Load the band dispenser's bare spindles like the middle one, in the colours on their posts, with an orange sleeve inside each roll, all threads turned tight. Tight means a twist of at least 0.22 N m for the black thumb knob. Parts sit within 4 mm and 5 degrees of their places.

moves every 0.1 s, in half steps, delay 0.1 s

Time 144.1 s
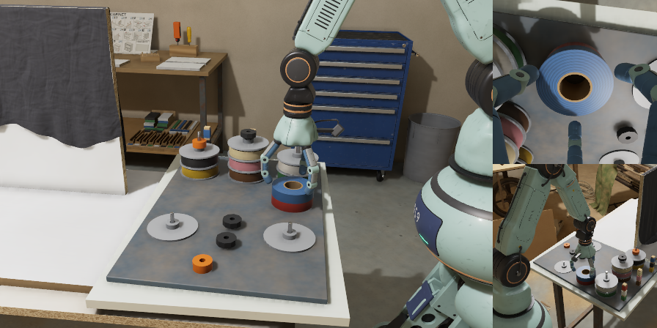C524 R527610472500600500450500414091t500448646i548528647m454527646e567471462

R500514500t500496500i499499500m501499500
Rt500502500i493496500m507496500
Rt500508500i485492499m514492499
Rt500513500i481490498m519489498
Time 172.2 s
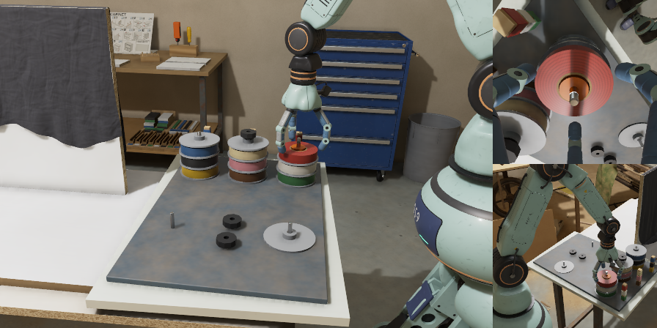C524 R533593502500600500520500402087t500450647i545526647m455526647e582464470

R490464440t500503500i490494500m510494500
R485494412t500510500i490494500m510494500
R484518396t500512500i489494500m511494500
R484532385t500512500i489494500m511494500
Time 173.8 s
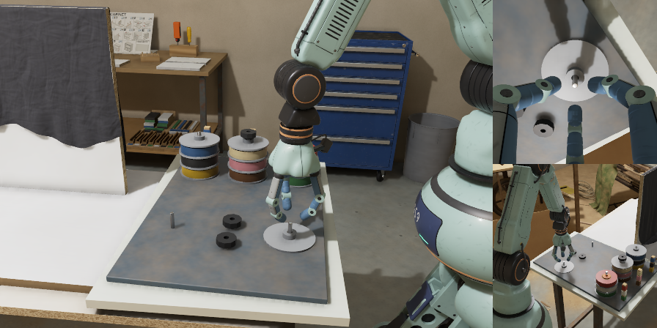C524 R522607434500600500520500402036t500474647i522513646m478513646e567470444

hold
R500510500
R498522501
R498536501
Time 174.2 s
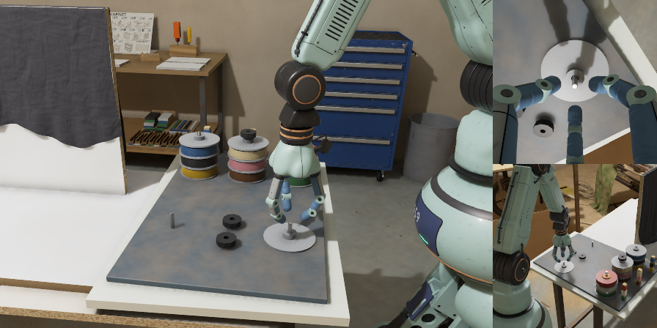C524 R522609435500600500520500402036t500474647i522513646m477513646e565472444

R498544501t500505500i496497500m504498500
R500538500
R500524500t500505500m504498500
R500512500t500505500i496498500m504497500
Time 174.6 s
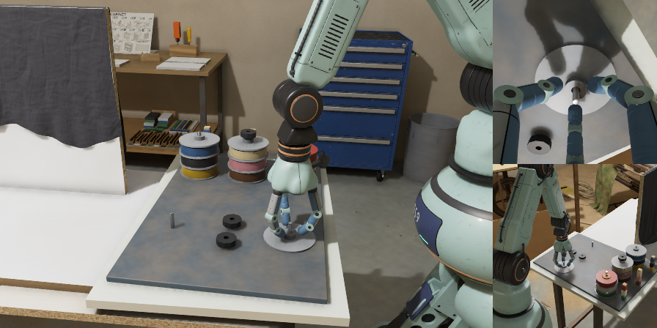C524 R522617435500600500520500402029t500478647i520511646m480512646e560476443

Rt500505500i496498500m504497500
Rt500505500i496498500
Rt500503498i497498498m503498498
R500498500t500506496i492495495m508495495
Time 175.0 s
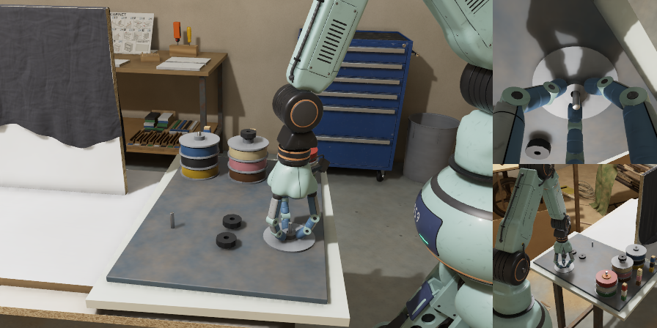C524 R522617435500600500520500402023t500481647i517510647m483510647e559477443

R500486500t500510495i487492493m513492493
R500470500t500511495i487492493
R500444500
R502424506
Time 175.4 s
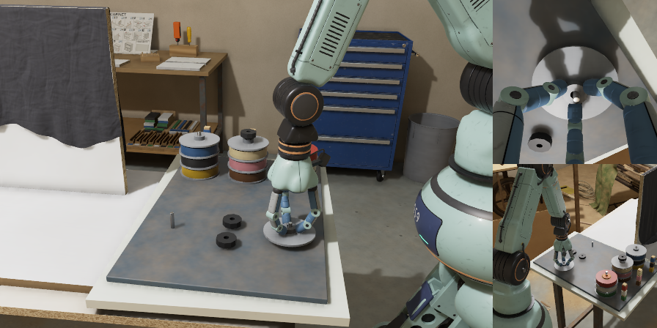C524 R522611435500600500520500402021t500482646i516510646m484510646e564473443

R506426530
R509440558
R512454591
R517460617
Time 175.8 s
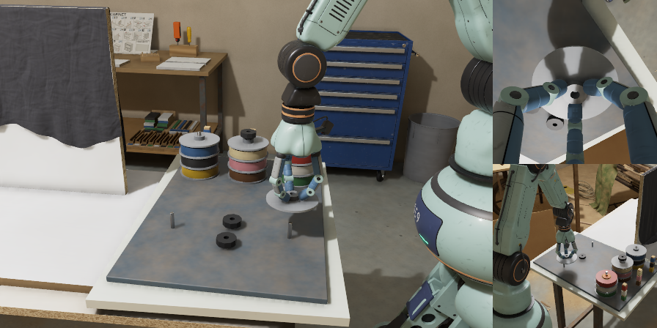C524 R524597446500600500520500402021t500482646i516510646m484510646e576465450

R519464629
R519466631
R519468631
R519466631
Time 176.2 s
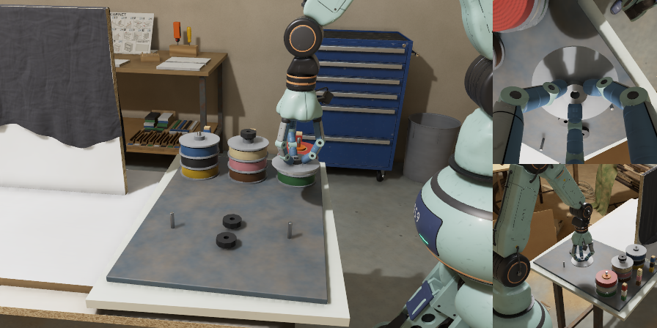C524 R528590474499600499520499402021t500482646i516510646m484510646e583461459

R518468627
R518472616
R513484595
R508498567
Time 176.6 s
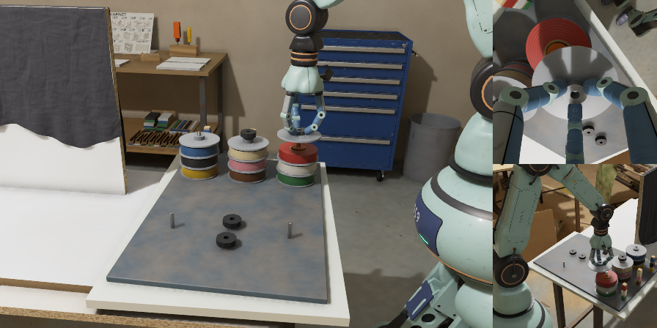C524 R532584500500600499520499402021t500482646i516510646m484510646e586461466

R505514534
R502522512
R500516500
hold
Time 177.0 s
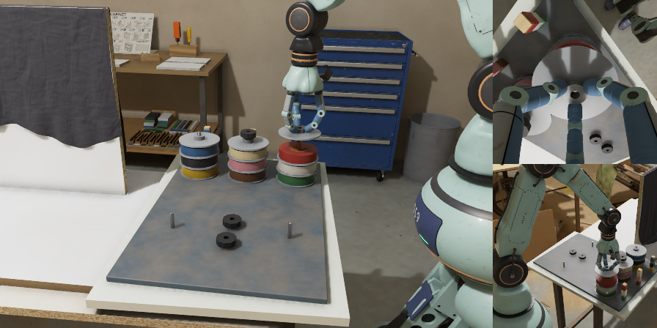C524 R533587503500600500520500402021t500482646i516510646m484510646e584462469

hold
hold
R500502500
R500506500
R500510500
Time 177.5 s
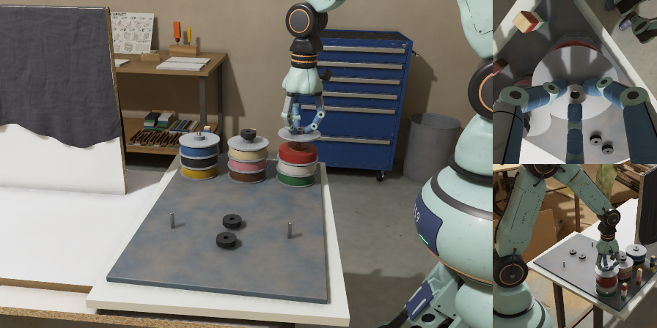C524 R533587503500600500520500402021t500482646i516510646m484510646e584463469

R500510500
R500510500
R500510500
R500510500
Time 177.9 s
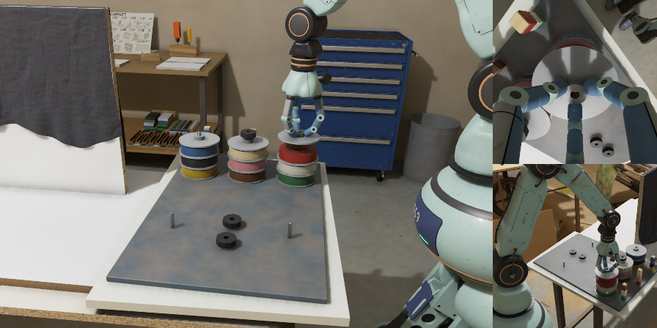C524 R533590503500600500520500402021t500482646i516510646m484510646e582463470

R500510500i489492494
R500510500
R500510500
R500510500
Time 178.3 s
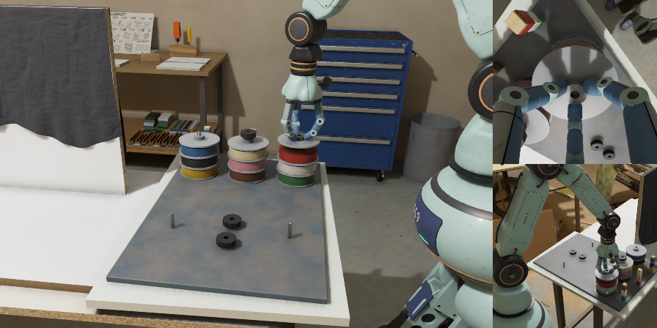C524 R533592503500600500520500402021t500482646i517509646m484510646e581464471

R500510500
R500510500
R500510500
R500508500t500505498i494496498m506496498
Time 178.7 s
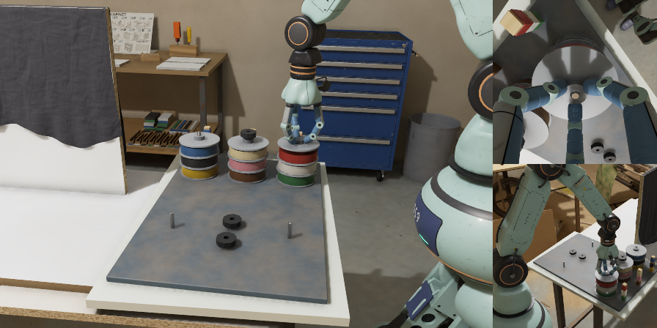C524 R533594503500600500520500402021t500482646i517509646m484510646e579465472

R502506499t500500499i499500500m501500500
Rt500498500i502501500m498501500
Rt500496500i503502500m497502500
Rt500494500i505503500m495503500
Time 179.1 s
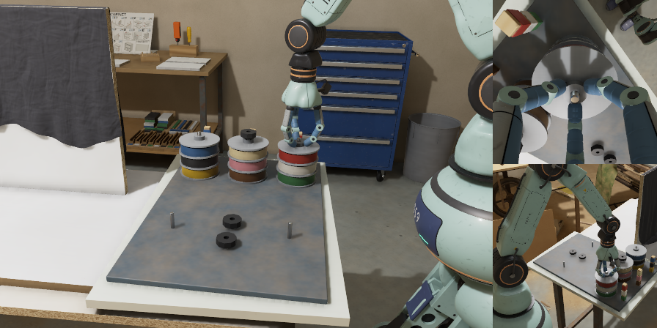C524 R533595503500600500520500402025t500480646i518510646m482511646e579465472

Rt500494500i505503500m495503500
Rt500496500i503502500m497502500
R498494501t500495500i505503500m495503500
R498482501
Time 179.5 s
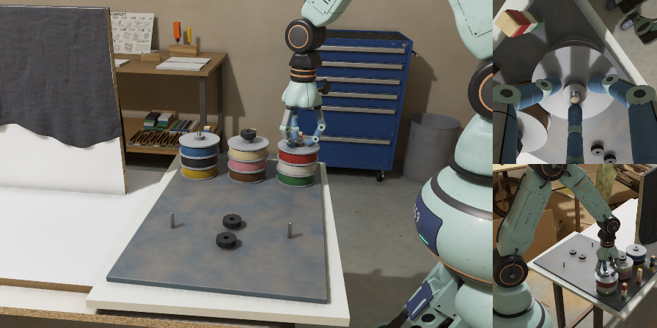C524 R533595503500600500520500402038t500473646i523513646m477514646e579465472

R492474490
R482472472
R465486446
R448508423
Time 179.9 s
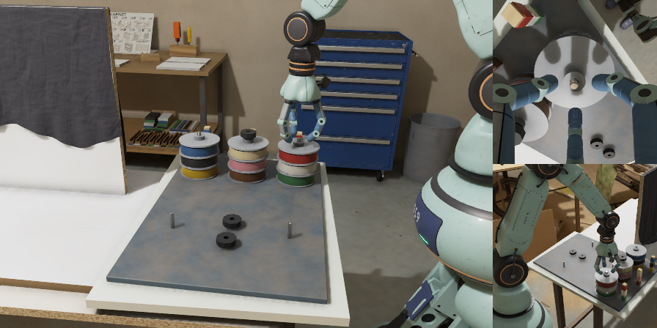C524 R530590499500600500520500402044t500470646i526515646m474515646e581464468

R437524407
R432530400
R432530399
R431530397
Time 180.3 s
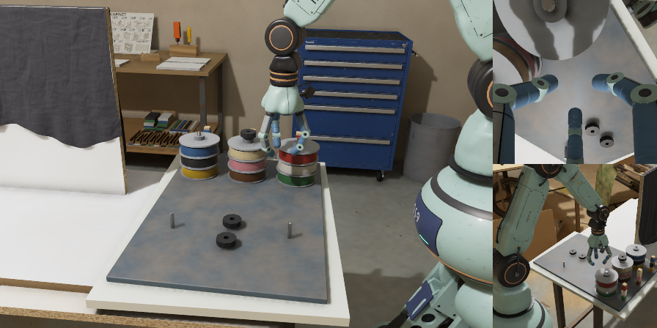C524 R516595479500600501520501402044t500470646i527515646m474516646e570468461

R432530399
R431530397
R436530404
R444528417
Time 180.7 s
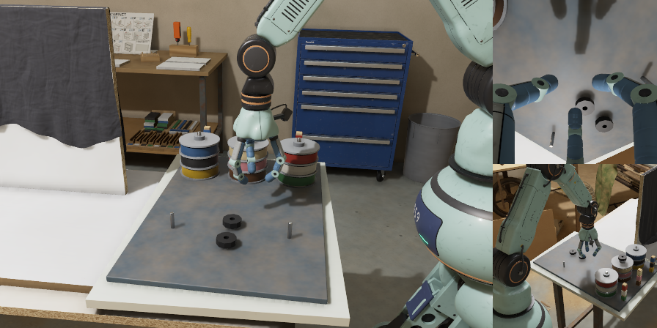C524 R500602454500600501520501402044t500470646i527515646m474516646e559476453

R460526438
R475524464
R489518485
hold
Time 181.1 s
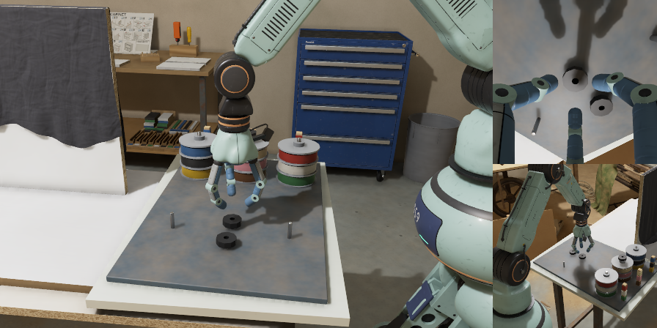C524 R494607445500600500520500402044t500470646i527515646m474516646e553482448

hold
hold
R500500500
R500502500
R498510501
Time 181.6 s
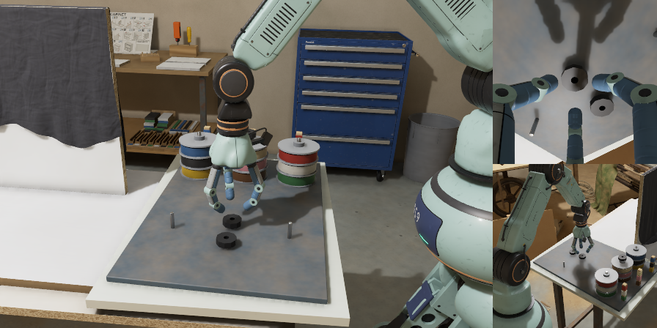C524 R493607445500600500520500402044t500470646i527515646m474516646e553482449

R498520501
R498536501
R498544501t500504500i496498500m504498500
R501538502
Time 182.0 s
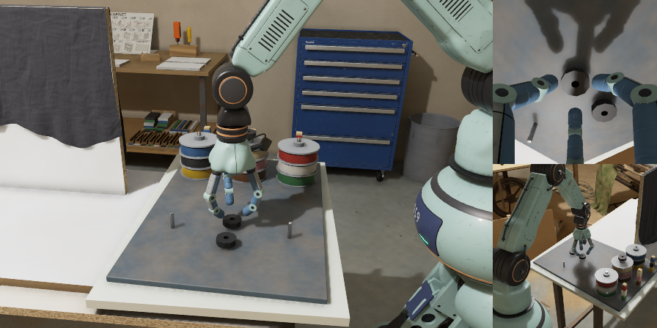C524 R493614445500600500520500402043t500471646i526515646m474515646e550486448

R500526500t500504500i496498500m504498500
R500512500t500504500i496498500m504497500
R500504500t500504500i496498500
Rt500501500i499499500m500499500
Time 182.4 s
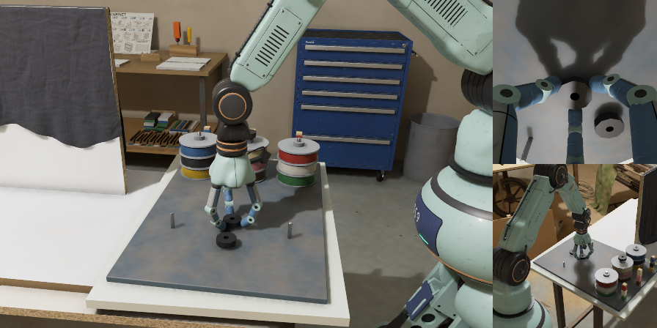C524 R493618445500600500520500402035t500475647i522513647m478513647e548488448

Rt500504498i494496497m506496497
R500498500t500508497i489493495m511493495
R500488500t500511496i487492494m514492494
R504476505
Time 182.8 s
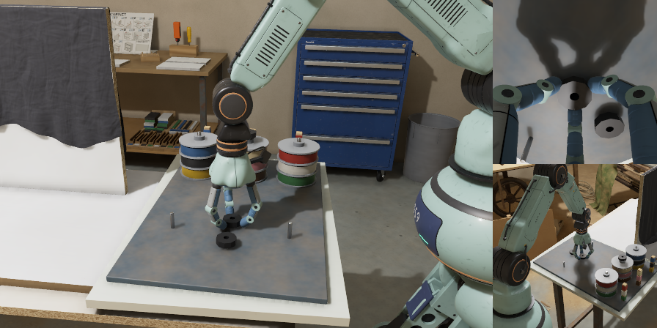C524 R493616445500600500520500402033t500475646i521512646m479512646e549487448

R516460522m512493495
R529450543t500510496
R546446567
R556452584
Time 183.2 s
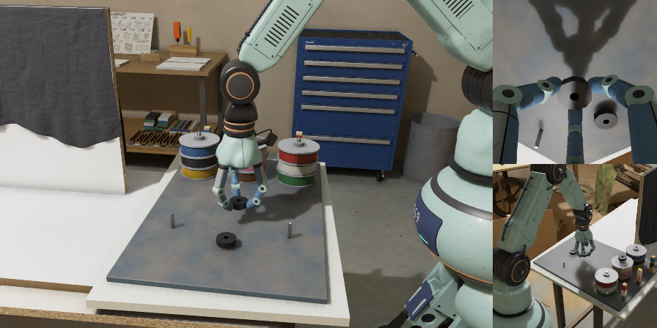C524 R499607454499600500520500402032t500475646i521512646m479512646e557479453

R561454593
R564452594
R563452593
R564454594
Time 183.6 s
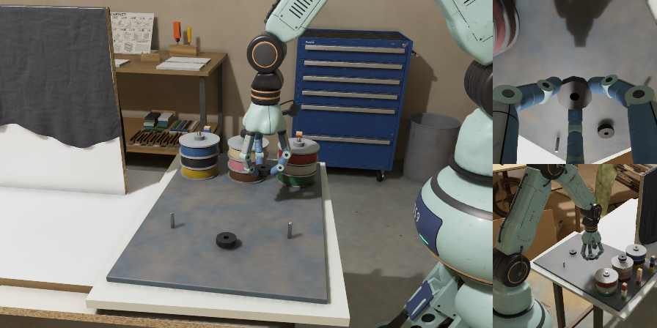C524 R513597474499600500520500402032t500475646i521512646m479512646e570469461

R564454594
R563454593
R558458584
R552464577
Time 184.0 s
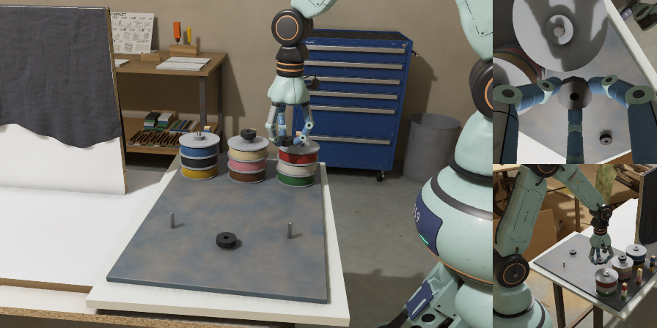C524 R527587494499600500520500402032t500475646i521512646m479512646e582463466

R536482557
R524498540
R513514519
R504520505
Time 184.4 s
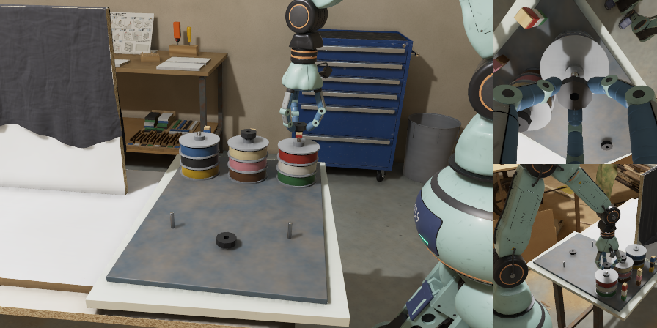C524 R533586503500600500520500402032t500475646i521512646m479512646e585462468

hold
R498504501
Ri489491495
hold
